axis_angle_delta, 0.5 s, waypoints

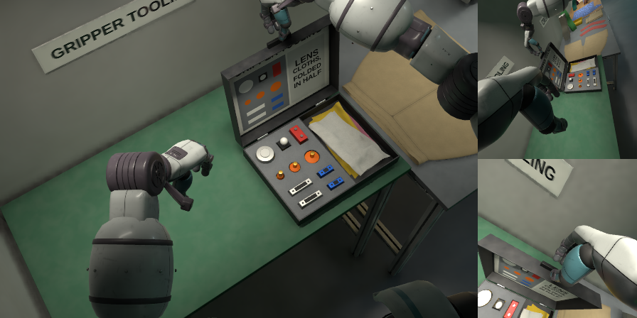R 939 170 379, -13 -4 -99, 94 30 -13, 22, tips 22 38 153, 30 80 154, 6 80 154. L 510 506 443, 0 0 -100, -74 67 0, 60, tips 22 -18 153, 30 -98 155, 6 -98 155. Base. Camera -41 510 1490, 48 -10 -87, -27 -96 -4

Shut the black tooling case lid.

right position: -0.5 0.0 -2.3; gripper: 2.5; thumb: -0.1 -0.3 0.1; index: 0.0 0.1 0.0; middle: 0.0 0.0 0.1
left position: 0.0 0.0 0.0; gripper: 6.0; thumb: 0.0 -0.1 0.0; index: 0.0 0.0 0.0; middle: 0.0 0.0 0.0
base: 0.0 0.0 0.0
